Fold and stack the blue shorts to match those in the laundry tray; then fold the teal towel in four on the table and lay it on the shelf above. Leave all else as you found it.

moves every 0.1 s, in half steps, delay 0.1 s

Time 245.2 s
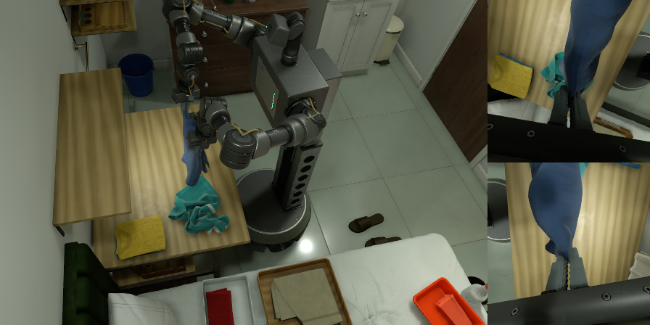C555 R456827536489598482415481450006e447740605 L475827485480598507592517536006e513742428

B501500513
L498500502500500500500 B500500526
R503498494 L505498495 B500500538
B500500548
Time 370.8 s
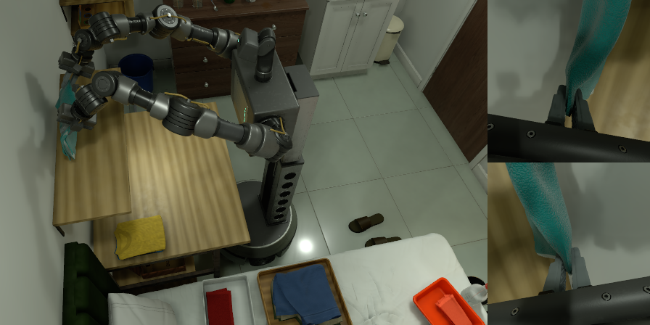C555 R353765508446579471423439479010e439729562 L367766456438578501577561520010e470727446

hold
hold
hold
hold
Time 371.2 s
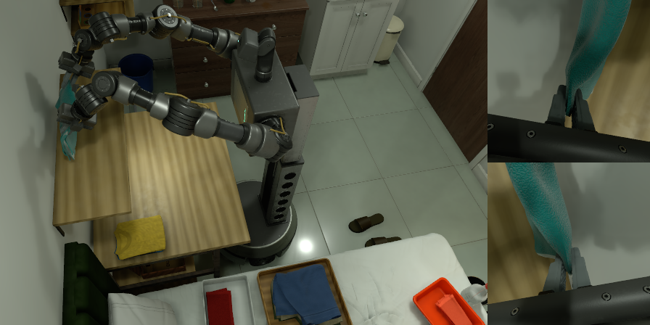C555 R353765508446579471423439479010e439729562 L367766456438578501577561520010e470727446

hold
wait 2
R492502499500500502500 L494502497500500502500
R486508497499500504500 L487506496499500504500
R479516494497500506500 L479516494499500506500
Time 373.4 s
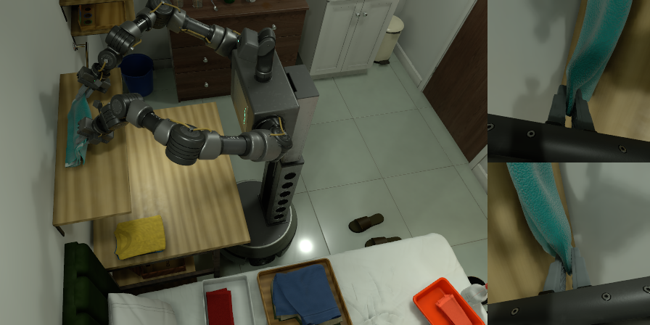C555 R361784510436569468432429482010e431736588 L374784458428569499568571518009e474734424

R523522506499500506500 L523524506499500506500
R515514505 L515514505
hold
hold
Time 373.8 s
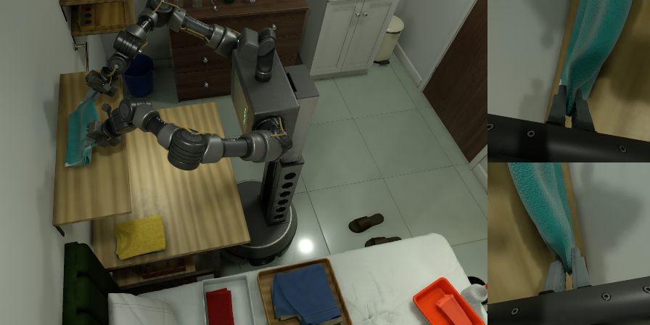C555 R365788511433567467435426482010e430737592 L379788459426567498566573518009e476734420

hold
hold
hold
R508508501 L508510501497500504500
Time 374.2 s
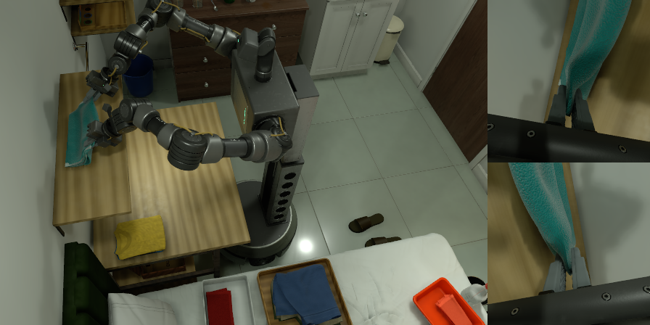C555 R365788511434567467434427482010e430737592 L379788459426567498566573518009e476734420

R518520503499502504500 L517520505497500506500
R523526506499502506500 L523526506497500506500
R525524507 L525524507
R527522507499500504500 L525524507499500504500
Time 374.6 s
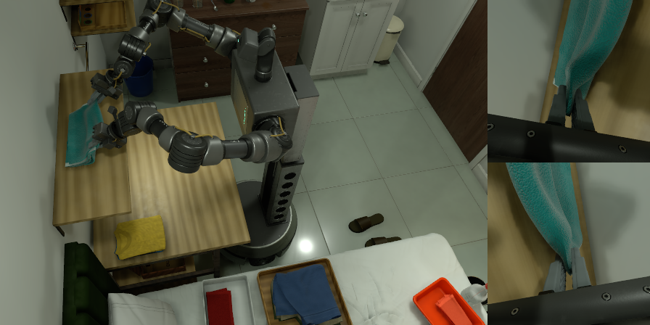C555 R369792512432566468436425483010e430739593 L382792460425566497564575517009e476735418

R527524509497500504500 L525522507499500504500
R527524509497500504500 L527522507499500504500
R527524507 L527524507497500504500
R527522507499500504500 L527524507
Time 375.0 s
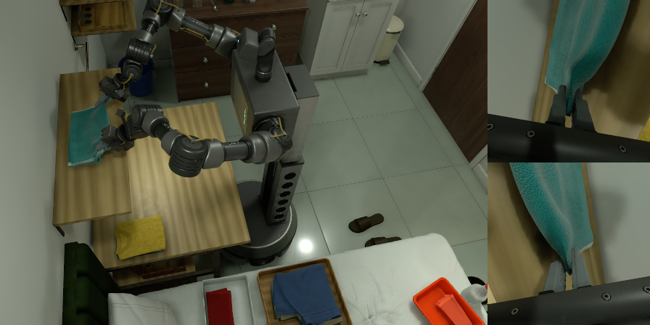C555 R374797514431564467437424484010e429740596 L387797461423564497563576517009e477737416

R527520507 L527522507
R523518506 L523518506500500502500
R515512505 L515512505
R508506503500500502500 L508506501500500502500
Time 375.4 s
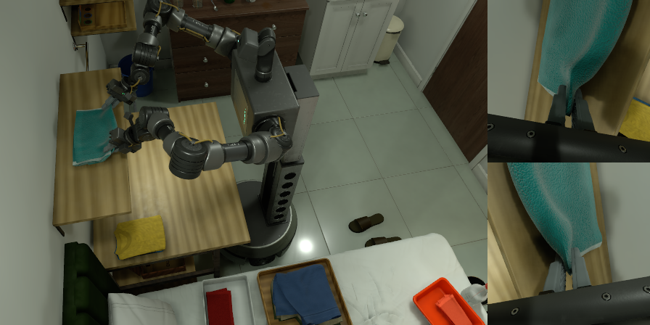C555 R380801515430563467438423484010e429742597 L392802463423563497562577516009e476738415

hold
hold
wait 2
R498498500500500500510 L498498500500500500510
R494496499500500500522 L496496499500500500523
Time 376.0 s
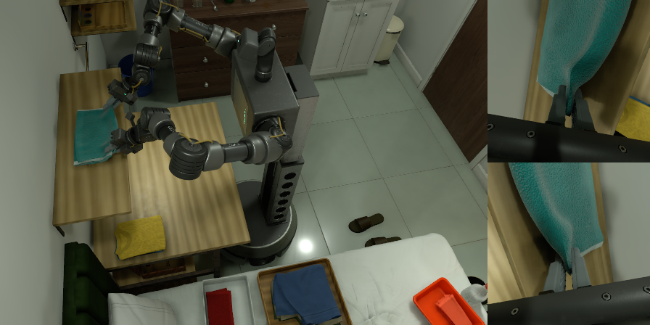C555 R380802515430563467438423484010e429742597 L393802463422563497562577516009e476739415

R492496497 L492494499
R491494496500500500531 L490494498500500500528
R492494499 L492494499
R496492499500500500508 L498494500500500500506e504492503
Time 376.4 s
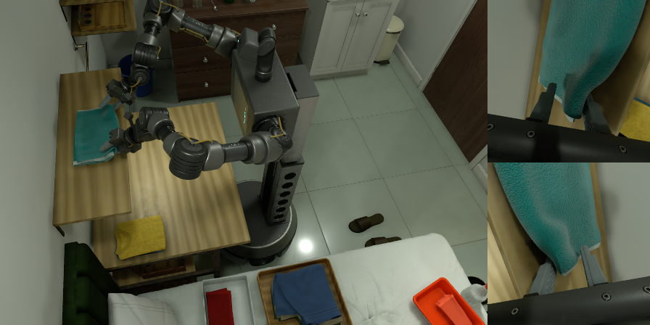C555 R379801514430563467438423484042e429742597 L391801462422563497562577516044e476739415

R506494503 L506494501e506488501
R515494505 L515494505
R521496506 L521496506
R525498507 L525496507
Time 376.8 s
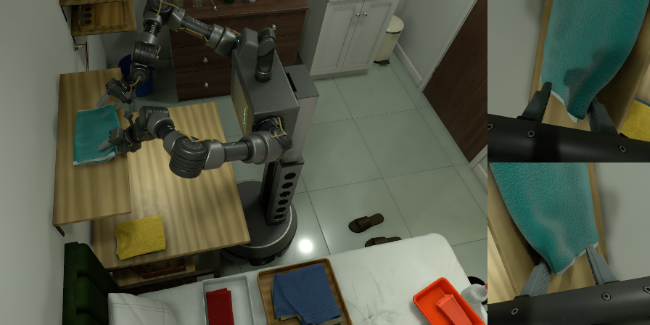C555 R380800515430563467438423484050e429741597 L393800463422563497562577516050e477736415

R529500507 L527498507
R531498508500500500504 L531500510500500500504
R531498508 L531500510
R531496510500500500504 L533496508500500500506
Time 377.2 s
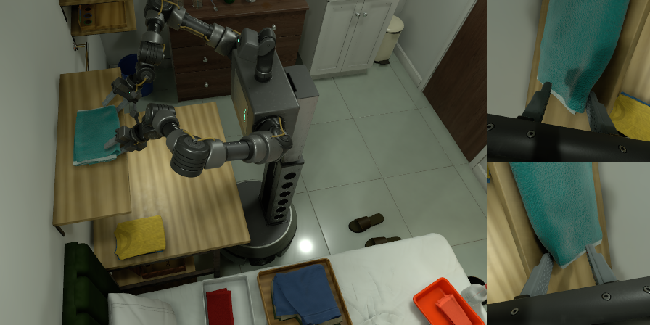C555 R386800516430563467438423484054e430739598 L399800464422563497562577516050e479735415

R533494510 L533492510
R535490510500500500504 L535490510500500498510
R539484509503500496500 L539484511501500496500
R541476511503500492503e526454501 L541478511501500492505e521466506
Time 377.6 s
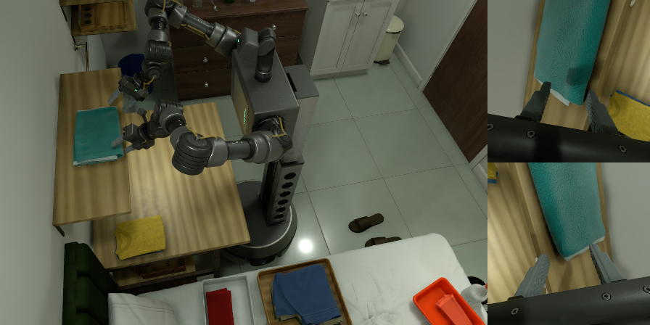C555 R392798518430563467438423484061e432735598 L405798466423563497562577516060e481731416

R545468512504500489500e531446506 L545468512502500488500e527460507
R545462512504500487505e533450510 L545462512503500486504e532460504
R543458512504500487500e535452510 L543458512504500487500e532462502
R535458510503500486500e541448511 L535460510505500485500
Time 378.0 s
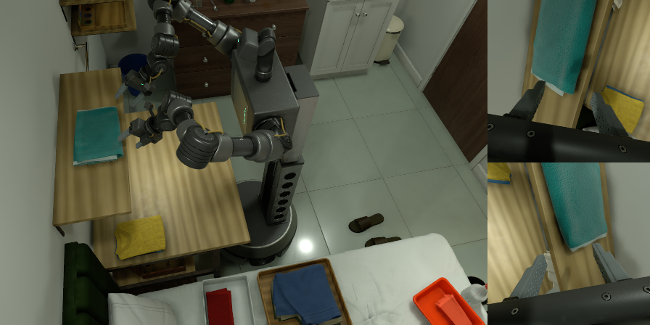C555 R401792521435569468432429482069e439725600 L414791468428569498568572517068e487723417

R525466507503500486500e533458510 L525466507504500487500
R516476503504500489500 L515476505502500490500
R508488501 L506488501501500494500
hold
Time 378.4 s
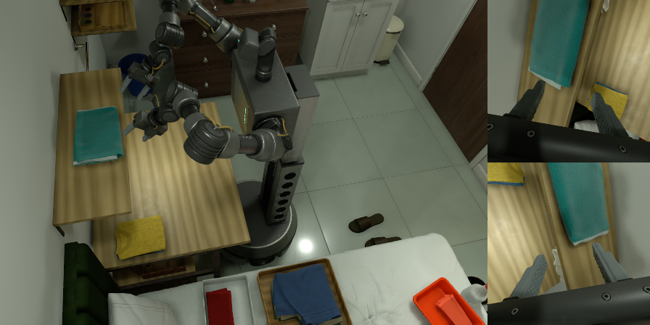C555 R406785522441575470427434481069e444719601 L419786470433574500573566519068e490719417

R498500500
L500500502
hold
hold
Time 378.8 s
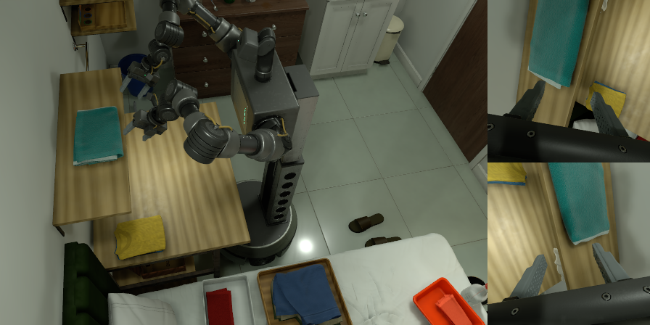C555 R406785522441575470426435480069e444719601 L419785470434575500574565519068e490719417

hold
R498502500
hold
hold
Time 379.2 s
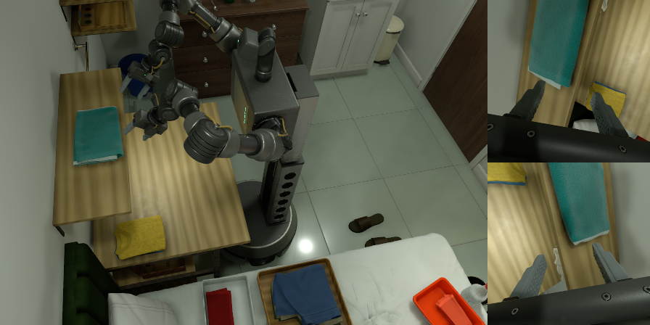C555 R406785522441575470427435480069e444719601 L419785470434575500574565519068e490719417

hold
hold
R486502497 L489502496
R471504493498500500497 L471504491500500502497
R453506487498500502500 L454508486
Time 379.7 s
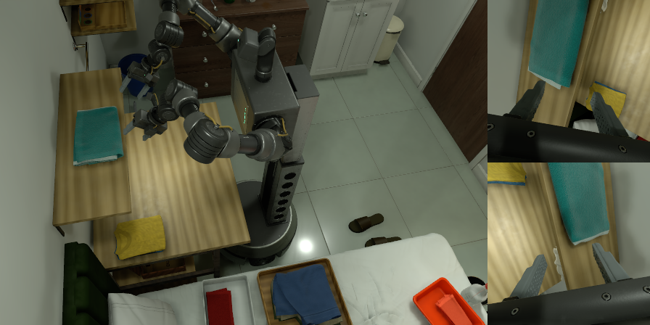C555 R405785522441575470427435481069e442720601 L418785469434575500574565519068e489720417

R442508485 L442512483500500502500
R436510482499500504500 L438512483499500504500
R438510483499500504495 L440512483499500504496
R440510483499500504500 L440510483499500504500
